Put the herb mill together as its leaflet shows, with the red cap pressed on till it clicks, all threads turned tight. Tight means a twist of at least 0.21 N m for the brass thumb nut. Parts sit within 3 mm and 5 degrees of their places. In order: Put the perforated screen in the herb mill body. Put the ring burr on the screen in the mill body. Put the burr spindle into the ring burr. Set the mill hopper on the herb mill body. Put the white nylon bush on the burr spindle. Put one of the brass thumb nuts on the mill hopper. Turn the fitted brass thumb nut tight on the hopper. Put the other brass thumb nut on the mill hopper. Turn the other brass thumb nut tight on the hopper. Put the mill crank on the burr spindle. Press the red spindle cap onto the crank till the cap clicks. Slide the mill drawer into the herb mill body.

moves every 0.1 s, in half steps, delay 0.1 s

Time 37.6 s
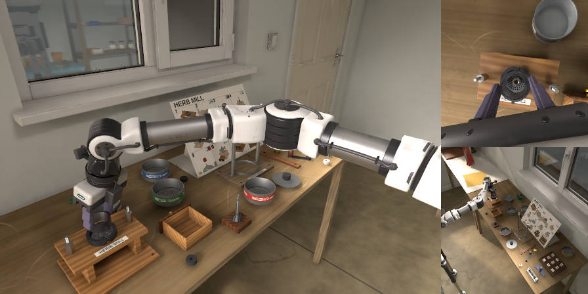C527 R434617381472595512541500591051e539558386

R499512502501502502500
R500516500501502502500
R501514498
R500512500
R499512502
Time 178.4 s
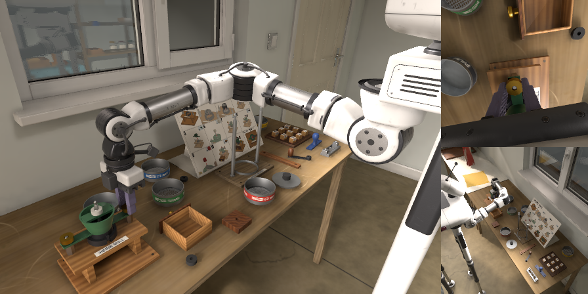C527 R447621394500600500578500438027e522549442

hold
R500500500500476500500
R500500500500434500500
R500500500500406500500
R500500500499398502500
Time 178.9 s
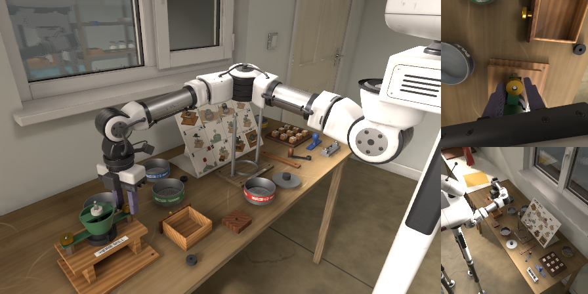C527 R447621394500600500594500466034e521550442

R500502500499396502500
R499502502500396500500e503518505
R500500500500396500500
R500500500500398500500
R500500500500398500500
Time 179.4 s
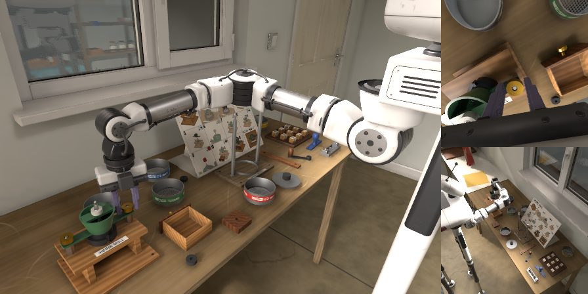C527 R447621394500600500580500559034e522554443

R500500500498396499500
R500500500498396499500
R499500502499396502500
R500500500499396502500
R500500500500396500500
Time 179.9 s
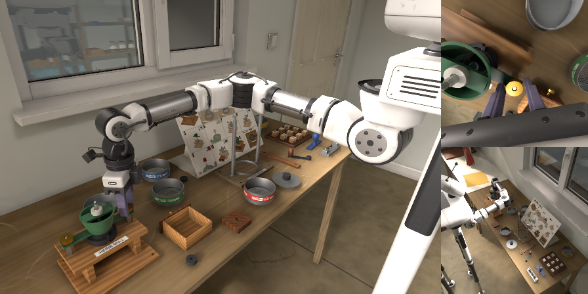C527 R447621395500600500496500600034e522556443

R500500500500396500500
R500500500500396500500
R500500500498396499500
R500500500498396499500
R499500502499398502500
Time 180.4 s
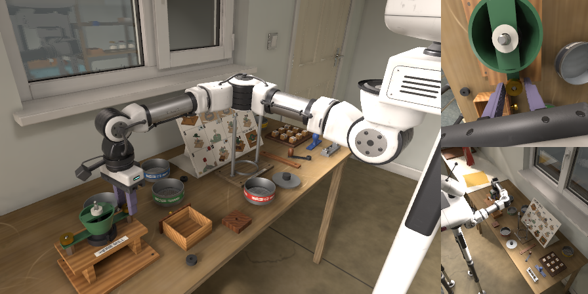C527 R447621394500600500414500552034e521557443

R500500500499398502500
R500500500500396500500
R500500500500396500500
R500500500500396500500
R500500500500396500500
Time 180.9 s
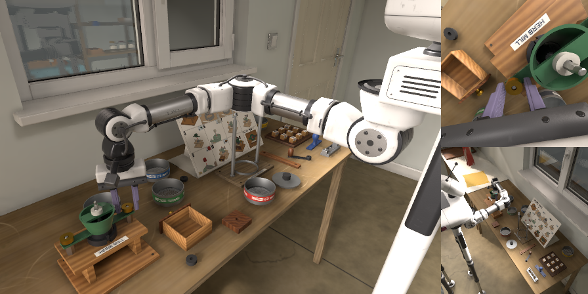C527 R447621395500600500409500458034e522558444

R500500500498396499500
R500500500498396499500
R500500500500396500500
R500500500500396500500
R500500500500420500500
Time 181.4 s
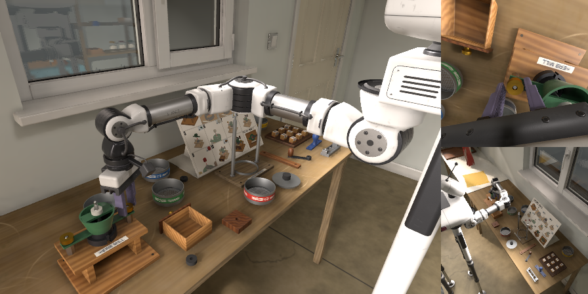C527 R447621395500600500485500401034e522559444

R500500500500462500500
hold
hold
R500500500500500500466
hold
hold
